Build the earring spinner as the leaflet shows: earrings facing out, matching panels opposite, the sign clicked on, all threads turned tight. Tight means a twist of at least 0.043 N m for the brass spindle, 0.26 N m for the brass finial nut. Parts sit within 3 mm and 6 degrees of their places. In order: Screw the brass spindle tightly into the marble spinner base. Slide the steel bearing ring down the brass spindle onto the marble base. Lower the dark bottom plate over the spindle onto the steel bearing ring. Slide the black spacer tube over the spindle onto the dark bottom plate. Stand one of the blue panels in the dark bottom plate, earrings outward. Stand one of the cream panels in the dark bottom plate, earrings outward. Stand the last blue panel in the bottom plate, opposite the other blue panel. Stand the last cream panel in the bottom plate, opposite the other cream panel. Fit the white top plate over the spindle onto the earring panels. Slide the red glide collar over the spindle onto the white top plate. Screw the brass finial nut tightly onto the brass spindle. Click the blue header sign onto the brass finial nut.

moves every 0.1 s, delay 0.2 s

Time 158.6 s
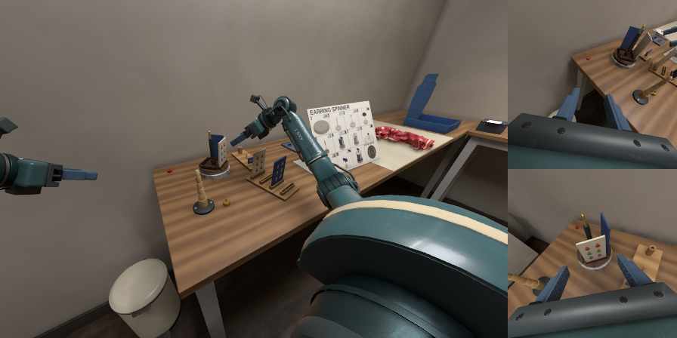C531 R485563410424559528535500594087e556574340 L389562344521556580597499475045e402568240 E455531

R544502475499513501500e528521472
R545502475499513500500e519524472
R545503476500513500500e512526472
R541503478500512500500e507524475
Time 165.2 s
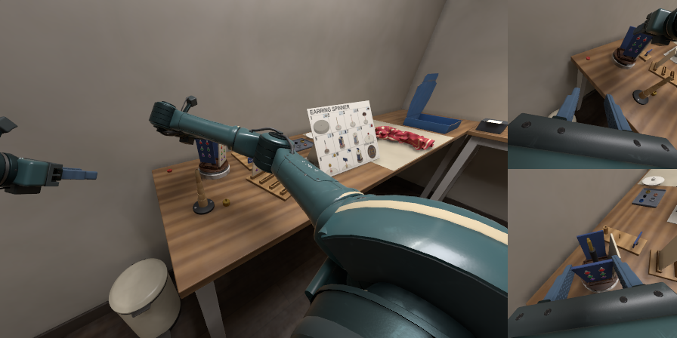C531 R451562409519559579597501476069e510547345 L389562344521556580597499475045e402568240 E455531

R500507500e501499500
R500507500e501499501
R500508500e502498501
R500507500e502498501
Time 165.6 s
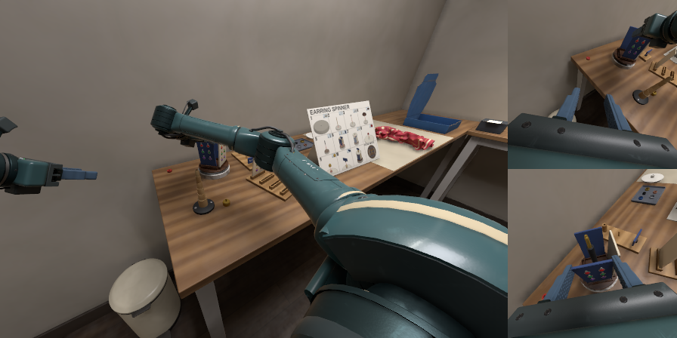C531 R452565409520560578597500475069e511546345 L389562344521556580597499475045e402568240 E455531

R500505500e501499501
R500503500e500498501
R500502500e501496500 Le500500501
R500501500e501495500
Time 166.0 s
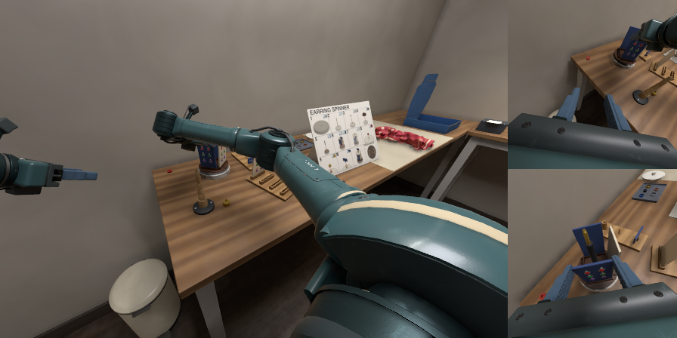C531 R452568409520560578597500475069e512545345 L389562344521556580597499475045e402568240 E455531

hold
hold
hold
R501500500500499500500
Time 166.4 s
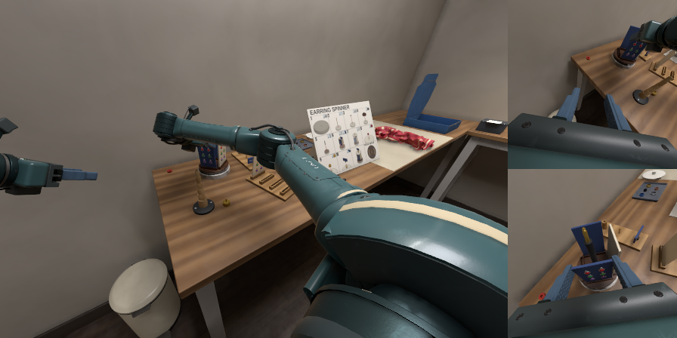C531 R452569409520560578597500475069e512544345 L389562344521556580597499475045e402568240 E455531

R502500499500497500500
R503500499500494500500
R503500500499491500500
R504500500499488499500
